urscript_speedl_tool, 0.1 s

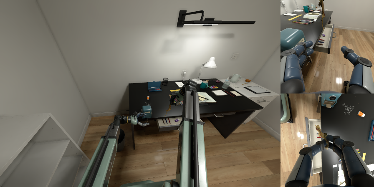R 290 574 631, -27 93 24, -16 -29 94, 0, tips 0 -7 146, 12 5 148, -12 6 147. L 50 677 529, 92 31 25, 26 0 -96, 74, tips 0 46 146, 12 -45 147, -12 -45 146. Camera 1535, 0 60 80, 100 0 0

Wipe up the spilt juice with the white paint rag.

speedl(in_tool([-0.021, -0.064, 0.033, 0.03, -0.08, 0.23]), a=5) # right
rq_move(255) # right
set_thumb([0.000, 0.000, 0.000]) # right
set_index([0.000, 0.000, 0.000]) # right
set_middle([0.000, 0.000, 0.000]) # right
speedl(in_tool([0.000, 0.000, 0.000, 0.00, 0.00, 0.00]), a=5) # left
rq_move(104) # left
set_thumb([0.000, 0.000, 0.000]) # left
set_index([0.000, 0.000, 0.000]) # left
set_middle([0.000, 0.000, 0.000]) # left
